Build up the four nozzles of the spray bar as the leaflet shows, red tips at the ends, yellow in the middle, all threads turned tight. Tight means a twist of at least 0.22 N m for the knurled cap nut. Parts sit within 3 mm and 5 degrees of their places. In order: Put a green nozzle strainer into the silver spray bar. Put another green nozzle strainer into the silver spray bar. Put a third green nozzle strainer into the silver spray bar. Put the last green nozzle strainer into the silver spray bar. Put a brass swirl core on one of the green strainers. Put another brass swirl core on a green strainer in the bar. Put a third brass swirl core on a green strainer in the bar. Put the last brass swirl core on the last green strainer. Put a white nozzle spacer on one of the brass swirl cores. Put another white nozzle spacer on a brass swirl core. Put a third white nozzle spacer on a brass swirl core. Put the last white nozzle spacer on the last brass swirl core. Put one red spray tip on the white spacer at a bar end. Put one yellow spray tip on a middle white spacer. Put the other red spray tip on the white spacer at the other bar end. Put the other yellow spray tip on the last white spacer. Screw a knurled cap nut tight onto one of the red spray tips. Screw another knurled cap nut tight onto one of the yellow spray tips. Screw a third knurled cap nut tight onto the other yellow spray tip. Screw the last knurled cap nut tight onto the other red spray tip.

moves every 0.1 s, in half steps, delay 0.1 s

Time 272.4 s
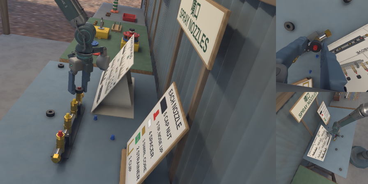C528 R460637482501600501566499575044e394501479

R478496506500376500500
R479498503500376500500
R478498499500378500500
R478498495500378500500
R480496490500376500500
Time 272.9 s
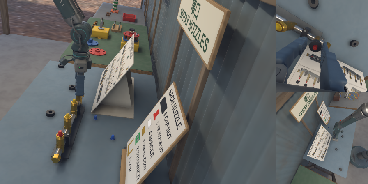C528 R455637483501600501464499593044e393499480

R483496488500376500500
R490498487498394501500
R495498489498426501500
R499498494500460500476
R501496497500484500500
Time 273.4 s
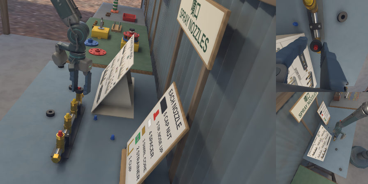C528 R453637480500600500405500532044e393497478

hold
R498498501
hold
hold
R499498503500514500500
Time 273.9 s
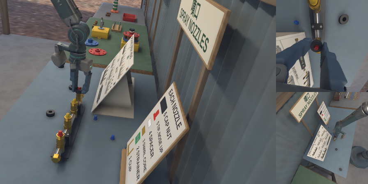C528 R453637479499600500404499529032e393498478

R500498504500536500500
R502498508500566500500
R505498511500594500500
R510498511500612500500
R511498510500618500500
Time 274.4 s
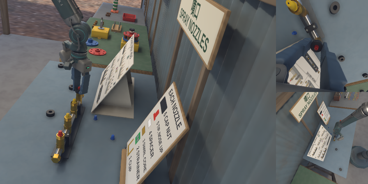C528 R454637481500600501432499573032e393498479

R513498505502618499500
R514498502501618497500
R513498500499618498500
R514498496499620498500
R512498492500620500500
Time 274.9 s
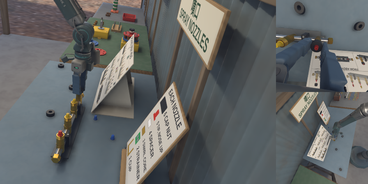C528 R458637482501600501529499596032e394500479

R508498490500618500500
R508498488499618498500
R505498487499618498500
R501498484500620500500
R497498484500620500500
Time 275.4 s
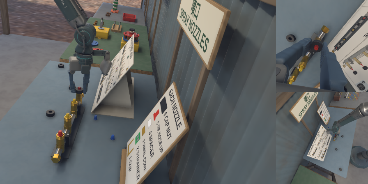C528 R461637479502600501597498523032e394502478

R493498485500618500500
R491498486498618501500
R488498488498618501500
R484498490500620500500
R484498494500606500500
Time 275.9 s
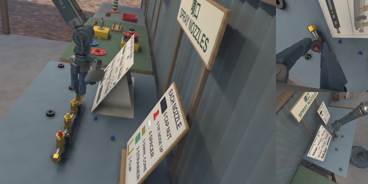C528 R460637475502600500568498427032e394501476

R486498498500584500500
R491498500499554503500
R494498501499526503500
hold
hold
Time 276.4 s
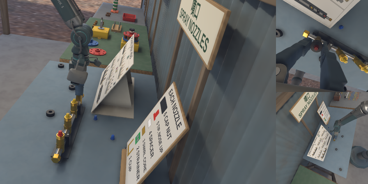C528 R458637474501600499521499402032e394500476

R496498502500500500512
hold
hold
R497496503
R499496503500496500500
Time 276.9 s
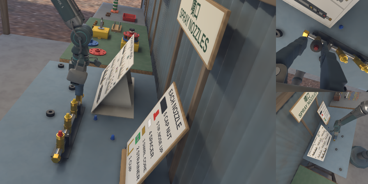C528 R458637474501600499521499402044e394500475

R500496500500484500500
R504496498501468497500
R510496502501434497500
R512496508500402500500
R513498514498384501500
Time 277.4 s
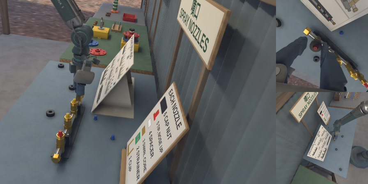C528 R459637474502600499552499415044e394500475

R510498517500380500500
R506496517500380500500
R502496519499380498500
R498496521501380497500
R494498520502380499500
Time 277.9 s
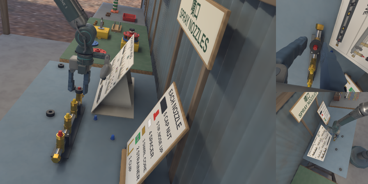C528 R462637478502600500600498503044e395502477

R489498518500380500500
R486498517500380500500
R484496514500380500500
R483496510500380500500
R479496507500380500500
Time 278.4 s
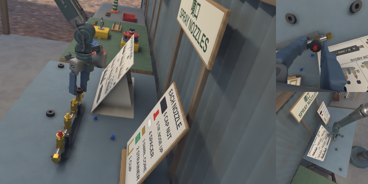C528 R459637482501600501546498589044e394501479

R478496504500380500500
R479498498500380500500
R480498494500380500500
R481498491500380500500
R483498488500382500500
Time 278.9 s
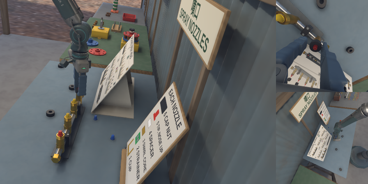C528 R454637482500600501445499583044e393499479

R486498484500382500500
R490496483500380500500
R493496481500380500500
R498498481499380498500
R501498482497380499500
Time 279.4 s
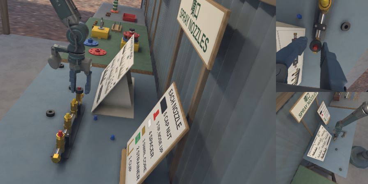C528 R452637478499600501400500493044e393497477

R504498485497380499500
R509496487500380500500
R512498488500386500500
R511496495500414500500
R507496501499446498500
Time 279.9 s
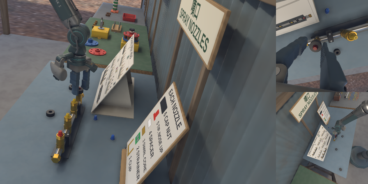C528 R455637474500600499454500411044e393498475

R503496505499474498500
hold
hold
R497498503500502500476
hold
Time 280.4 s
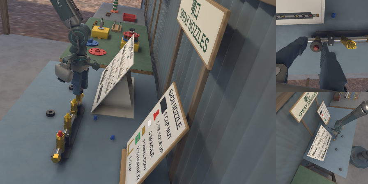C528 R456637474501600499470499405044e393499475

hold
hold
R496498502500504500500
R495498503500522500500
R491498504500548500500
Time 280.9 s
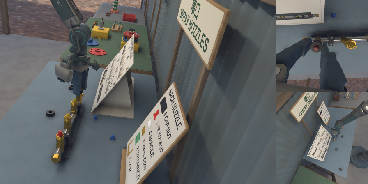C528 R455637474500600499468499405032e393499475

R488498508500580500500
R488498512500602500500
R489498514500614500500
R491498518500616500500
R495498518502616499500
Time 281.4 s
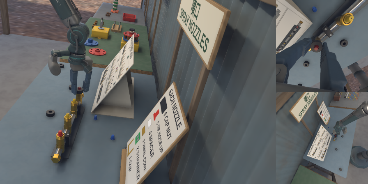C528 R453637476500600499410499457032e393498477

R498498519502616499500
R501498517502616499500
R503498516502616499500
R507498515502616499500
R510498513502618499500
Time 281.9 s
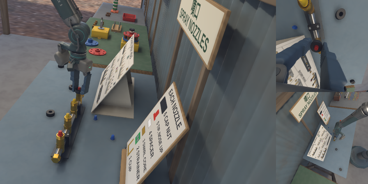C528 R453637480499600500416499555032e393498479

R511498510502618499500
R514498507501616497500
R515498504501616497500
R515498500499616498500
R514498496499616498500
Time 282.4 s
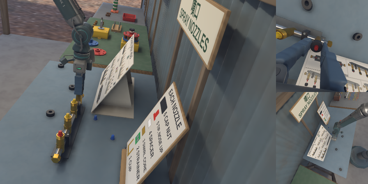C528 R457637482500600501504499600032e394500479

R513498494499616498500
R511498490499618498500
R509498487500618500500
R507498486500616500500
R502498486499616498500
